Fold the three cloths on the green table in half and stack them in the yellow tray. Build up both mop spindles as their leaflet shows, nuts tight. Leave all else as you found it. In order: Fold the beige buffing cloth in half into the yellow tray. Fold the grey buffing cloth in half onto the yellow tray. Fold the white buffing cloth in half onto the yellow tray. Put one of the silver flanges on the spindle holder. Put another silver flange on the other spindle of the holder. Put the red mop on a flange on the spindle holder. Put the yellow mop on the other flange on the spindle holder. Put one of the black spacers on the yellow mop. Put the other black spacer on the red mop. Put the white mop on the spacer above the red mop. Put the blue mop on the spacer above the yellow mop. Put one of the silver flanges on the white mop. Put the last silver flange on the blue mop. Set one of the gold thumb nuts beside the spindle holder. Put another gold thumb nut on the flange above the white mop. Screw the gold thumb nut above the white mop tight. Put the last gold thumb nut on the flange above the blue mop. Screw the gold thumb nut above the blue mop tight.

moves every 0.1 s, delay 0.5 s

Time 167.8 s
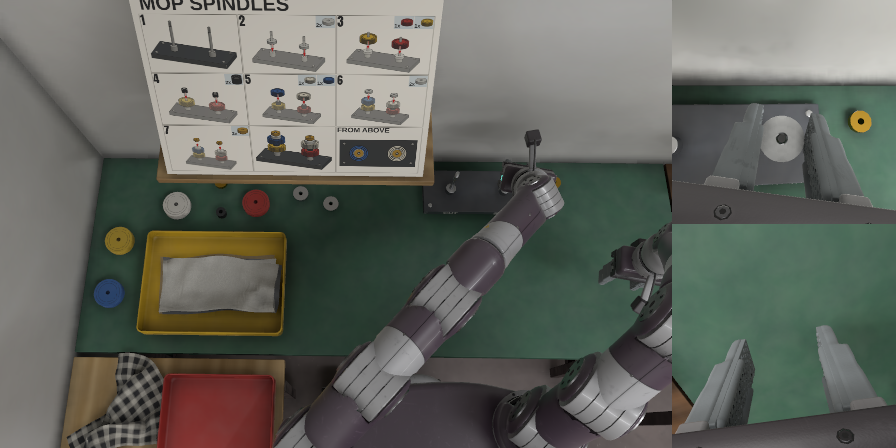C571 R635792320500600500402500519049e605687279 L592790379511579560598500481033e539729295

hold
L499501499
hold
hold
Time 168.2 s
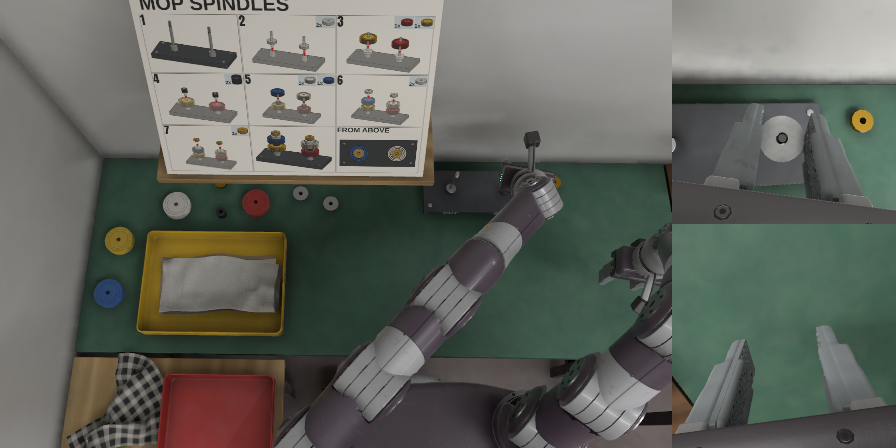C571 R635792320500600500402500519049e605687279 L592791379511579560598500481033e539729296

hold
hold
hold
L499500498
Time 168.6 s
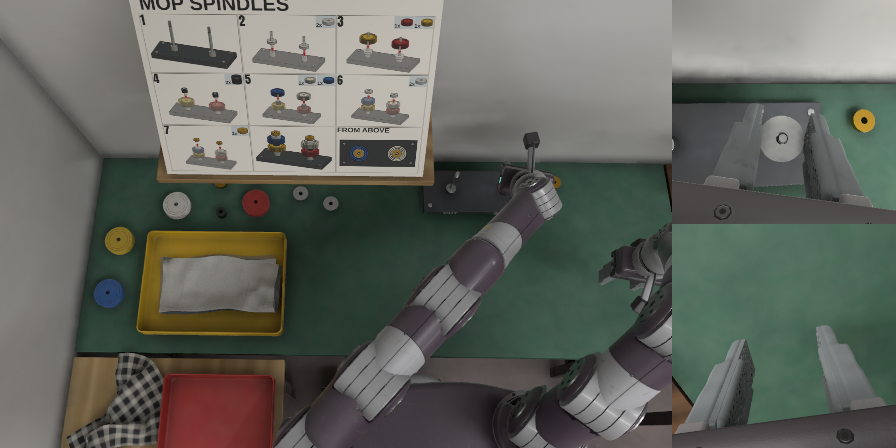C571 R635792320500600500402500519049e605687279 L592792379511579560598500481033e539730296

L499501498
L499503499
L499504499
L499505499
L499505499
L499505499
L499504499
L499504499
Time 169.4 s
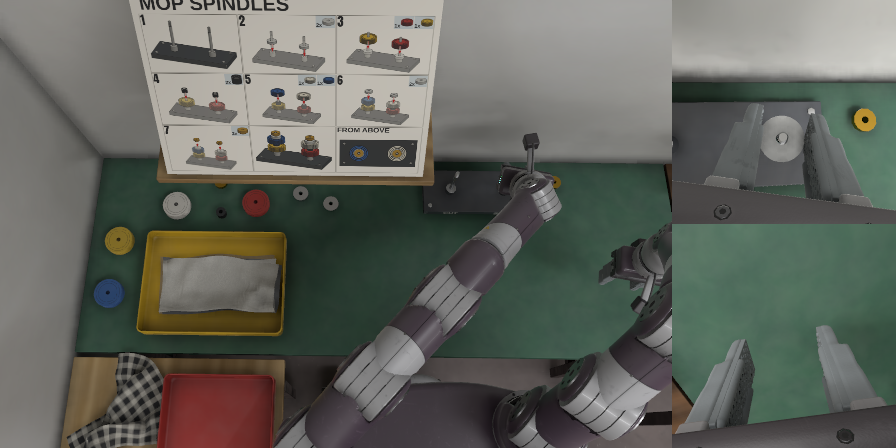C571 R635792320500600500402500519049e605687279 L592793379511579560598500481033e539730296

L499505499
L499505498
L499504498
L499504499
